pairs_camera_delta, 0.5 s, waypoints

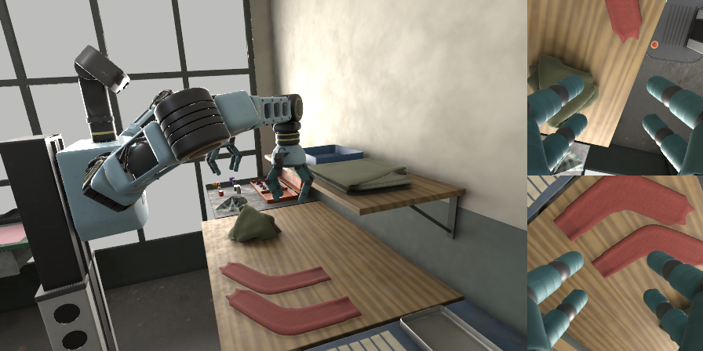R 71 50 735, 7 96 25, -94 -2 35, 49, tips 19 -33 131, 19 33 131, -19 33 131, -19 -33 131. L -136 -24 987, 7 96 26, -84 20 -50, 49, tips 19 33 131, 19 -33 131, -19 -33 131, -19 33 131. Base. Camera 589, -8 -96 -25

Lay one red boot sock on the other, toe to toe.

R: position x=+30 y=+97 z=+4 rotation rx=-1.6 ry=-17.5 rz=-4.4 grip=+1 thumb thumb_x=+0 thumb_y=+0 thumb_z=+0 index index_x=+0 index_y=+0 index_z=+0 middle middle_x=+0 middle_y=+0 middle_z=+0 ring ring_x=+0 ring_y=+0 ring_z=+0 | L: position x=+22 y=+127 z=-62 rotation rx=+2.5 ry=+35.9 rz=+9.8 grip=+1 thumb thumb_x=+0 thumb_y=+0 thumb_z=+0 index index_x=+0 index_y=+0 index_z=+0 middle middle_x=+0 middle_y=+0 middle_z=+0 ring ring_x=+0 ring_y=+0 ring_z=+0
